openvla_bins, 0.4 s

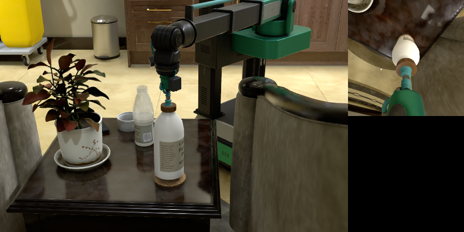R -16 -33 1241, 2 91 42, 75 -29 59, 0. Camera 1202, -2 -91 -42

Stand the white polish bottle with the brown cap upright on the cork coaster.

128 141 131 128 128 128 255
